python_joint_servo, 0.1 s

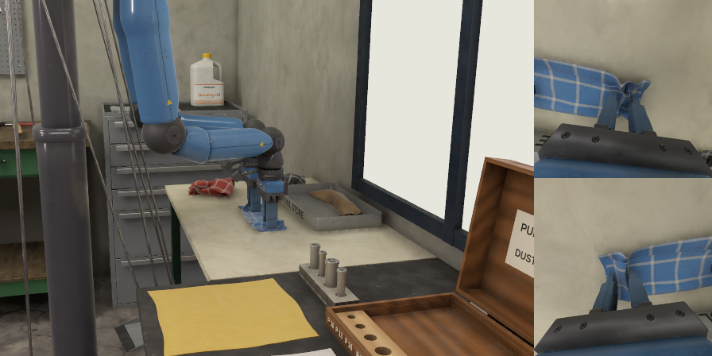R joints -23 0 88 0 -88 23, 402 -77 815, 0 0 -100, 0 100 0, 24. L joints -22 -1 89 0 -88 22, 402 88 815, 1 0 -100, 0 100 0, 23. Torso joints 786. Base. Camera -31 -1522 1289, 27 93 -23, 96 -28 1
right.servo_j([-0.407, -0.003, 1.534, -0.003, -1.532, 0.405])
right.gripper.move(0.024)
left.servo_j([-0.379, -0.018, 1.551, -0.004, -1.528, 0.379])
left.gripper.move(0.023)
torso.move(0.786)
base.move(0.000, 0.000, 0.000)

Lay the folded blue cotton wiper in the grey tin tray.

right.servo_j([-0.412, 0.003, 1.517, 0.002, -1.527, 0.410])
right.gripper.move(0.020)
left.servo_j([-0.382, -0.017, 1.539, 0.005, -1.516, 0.381])
left.gripper.move(0.019)
